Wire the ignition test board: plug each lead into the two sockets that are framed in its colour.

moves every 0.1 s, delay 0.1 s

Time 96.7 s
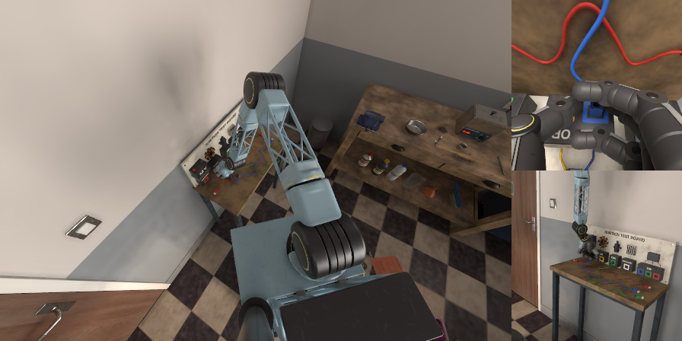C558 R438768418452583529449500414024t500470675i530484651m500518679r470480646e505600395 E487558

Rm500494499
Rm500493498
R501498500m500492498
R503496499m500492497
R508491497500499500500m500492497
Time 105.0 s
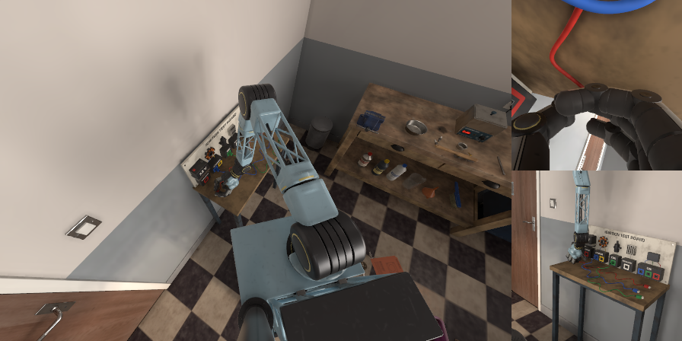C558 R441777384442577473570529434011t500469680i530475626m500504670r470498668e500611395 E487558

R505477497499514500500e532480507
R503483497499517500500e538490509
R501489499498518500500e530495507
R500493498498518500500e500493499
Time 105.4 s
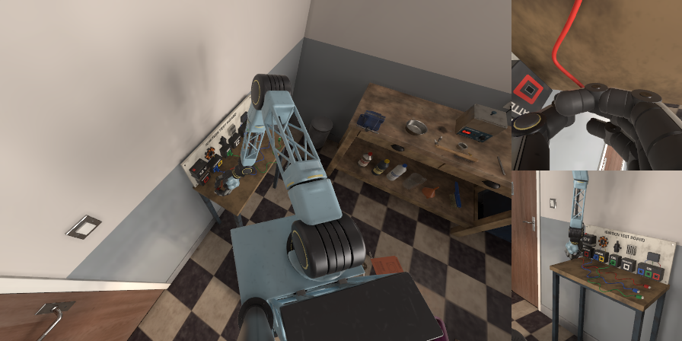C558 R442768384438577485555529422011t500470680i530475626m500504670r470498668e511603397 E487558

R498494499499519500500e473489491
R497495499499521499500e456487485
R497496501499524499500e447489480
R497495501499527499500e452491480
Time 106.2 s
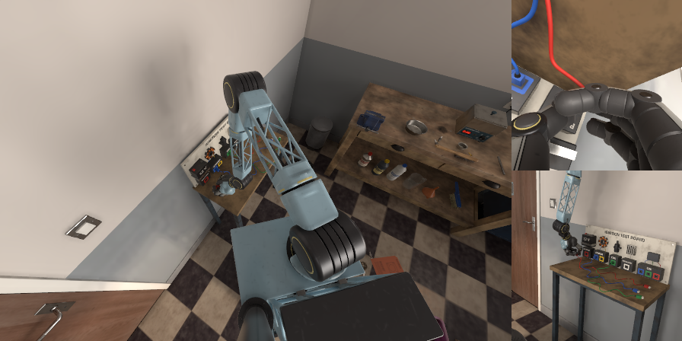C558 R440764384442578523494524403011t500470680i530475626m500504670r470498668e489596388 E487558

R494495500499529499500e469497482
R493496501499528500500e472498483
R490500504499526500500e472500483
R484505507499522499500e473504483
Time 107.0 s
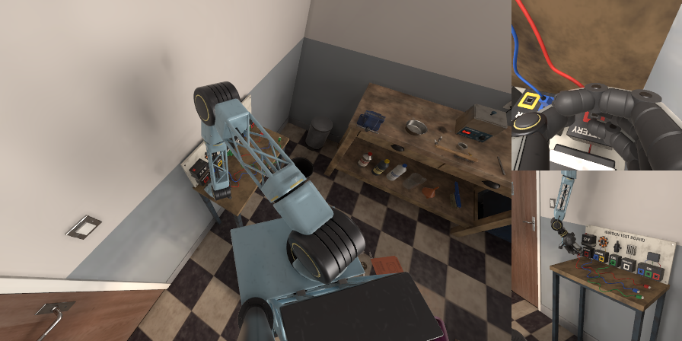C558 R431766389467580550438521425011t500470680i530475626m500504670r470498668e468597376 E487558

R493504504500503500500
hold
hold
R500500500
hold
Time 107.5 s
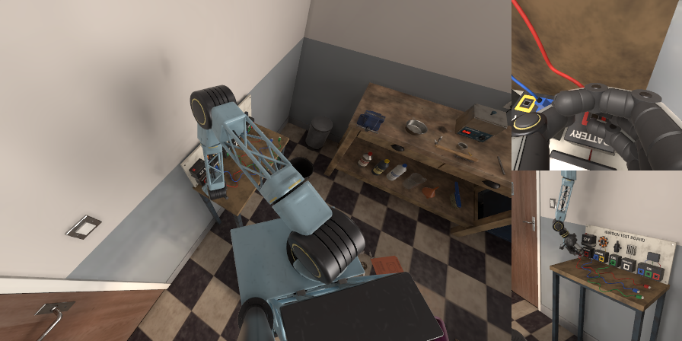C558 R428768391469580551435521427011t500470680i530475626m500504670r470498668e465599374 E487558

hold
Ri500506511m500486494r500488491
Rm500485493
Ri500505510m500484491r500490491
Ri500503508m500483490r500494493
Ri500501507r500496494
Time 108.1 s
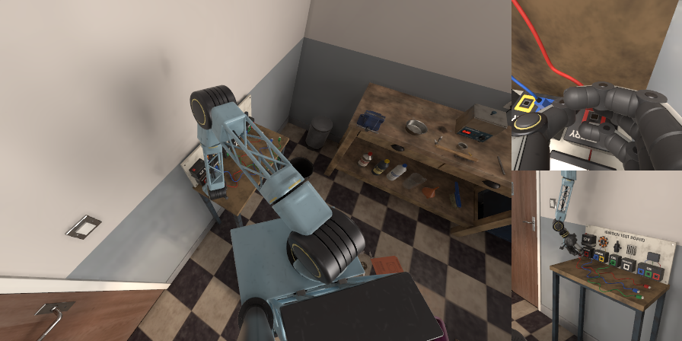C558 R428768391469580551435521427011t500470680i530480636m500505671r470487660e465599374 E487558

Ri500501507r500497494
Ri500501506r500498494
hold
hold
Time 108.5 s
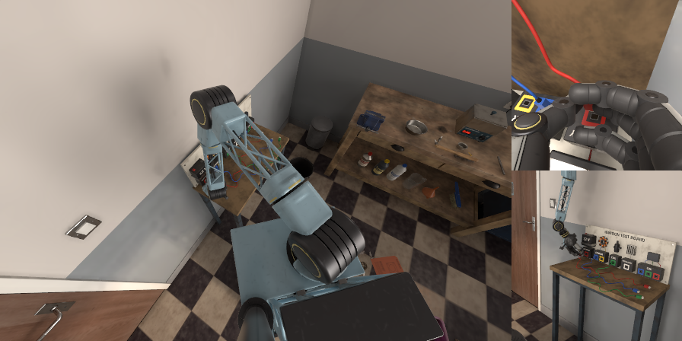C558 R428768391469580551435521427011t500470680i530482646m500505671r470482651e465599374 E487558

Ri500502506r500498494
hold
hold
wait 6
R498500502
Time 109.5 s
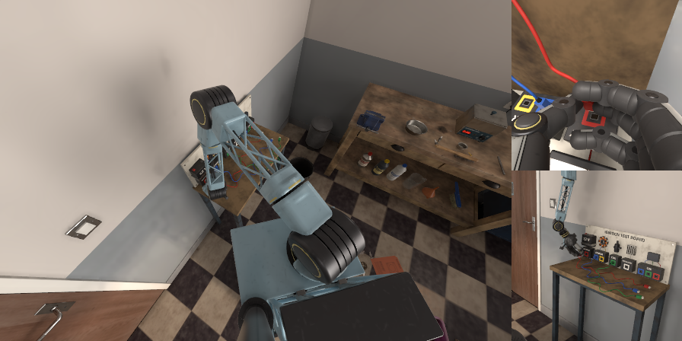C558 R428768391469580551435521427011t500470680i530484652m500505671r470481645e465599374 E487558

R496500504500498500500
R492500507500497500500
R491499508500496501500
R492499507
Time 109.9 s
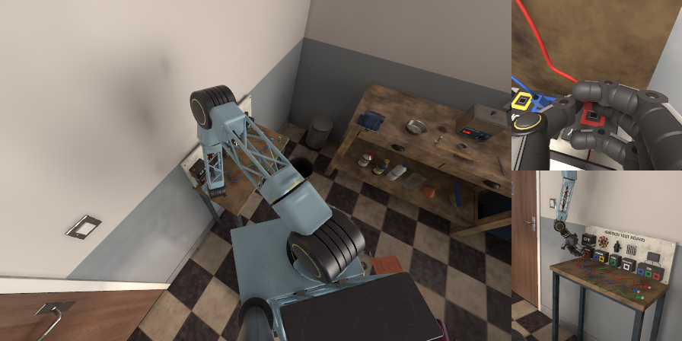C558 R426768393467580550437521425011t500470680i530484652m500505671r470481645e465599374 E487558

R495500504
hold
hold
hold
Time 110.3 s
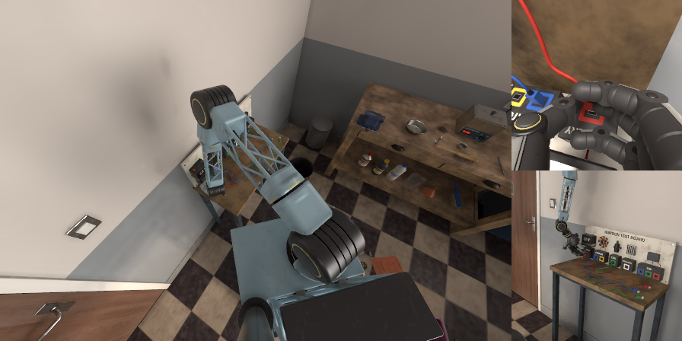C558 R424768394466580550438521424011t500470680i530484652m500505671r470481645e466599374 E487558

hold
R499499501500499500500
hold
R498499502501499500500
hold
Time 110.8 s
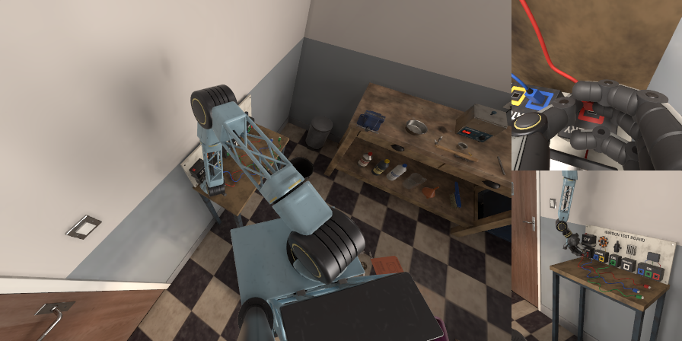C558 R424768394466580549439521424011t500470680i530484652m500505671r470481645e466599374 E487558

R498500501
R498500501
R497500502
R497500501
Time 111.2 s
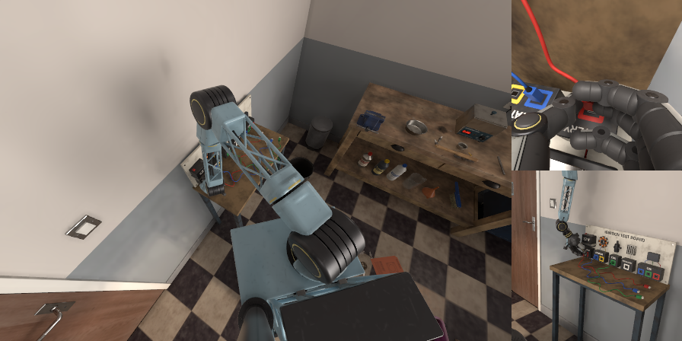C558 R423768395465579550439522424011t500470680i530484652m500505671r470481645e465600374 E487558

R497500501
R497500502
R496500502
R495500503
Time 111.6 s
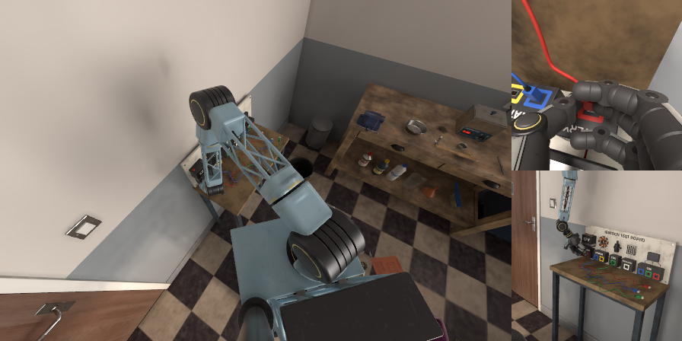C558 R422768395466580550439522424011t500470680i530484652m500505671r470481645e465600374 E487558

R495500503
R494500503
R494500503
R494500504
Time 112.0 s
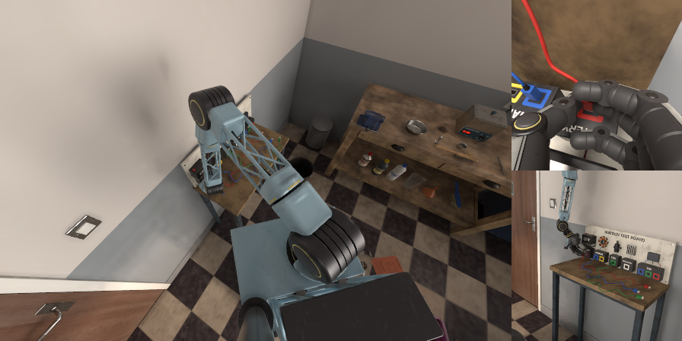C558 R421768396466580550439522424011t500470680i530484652m500504671r470481645e464599373 E487558

R500500500
hold
hold
hold
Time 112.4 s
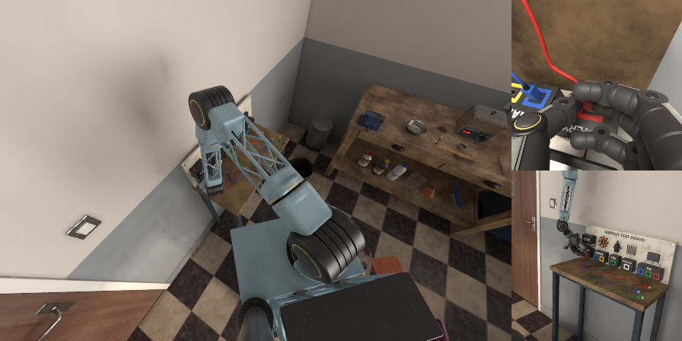C558 R422768396466579550439522424011t500470680i530484652m500505671r470481645e465599373 E487558

hold
hold
Rt500487499m500512506
Rt500480498m500517507
Rm500519507
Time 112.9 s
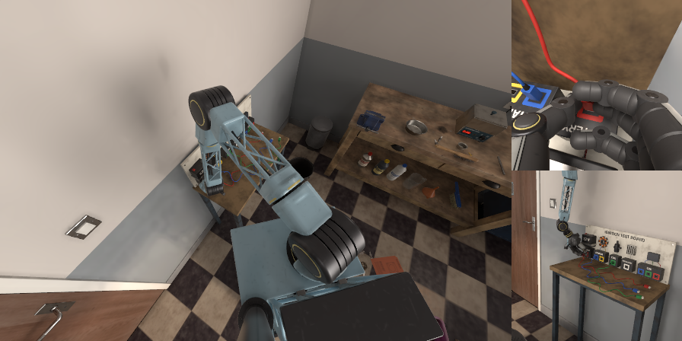C558 R421768396465579550439522424017t500467679i530484652m500507672r470481645e464600373 E487558

Rt500491498m500511505
Rt500507498m500498501
Rt500513499m500492500
Rt500513499
